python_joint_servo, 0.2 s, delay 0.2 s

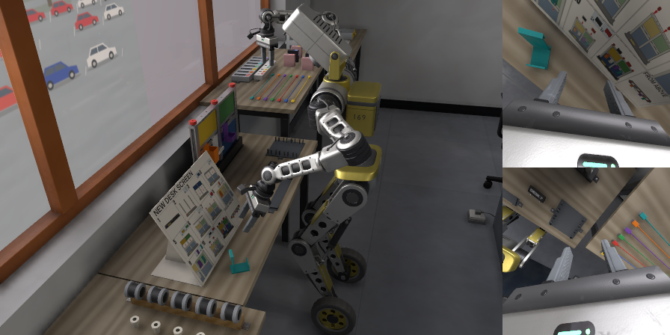R joints 148 49 -130 91 -55 98 160, 419 -300 423, 0 0 -100, 79 -62 0, 51. L joints 81 124 -112 127 -128 40 -127, 247 515 109, 45 20 -87, 53 -84 7, 66. Torso joints 375. Base. Camera -246 1697 1055, 31 -81 -50, -94 -34 -4
right.servo_j([2.588, 0.852, -2.263, 1.593, -0.966, 1.716, 2.794])
right.gripper.move(0.051)
left.servo_j([1.414, 2.168, -1.963, 2.221, -2.230, 0.691, -2.209])
left.gripper.move(0.066)
torso.move(0.375)
base.move(0.000, 0.000, 0.000)

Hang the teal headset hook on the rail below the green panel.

right.servo_j([2.584, 0.857, -2.266, 1.602, -0.971, 1.708, 2.797])
left.servo_j([1.375, 2.173, -2.027, 1.956, -2.186, 0.444, -2.386])
torso.move(0.379)
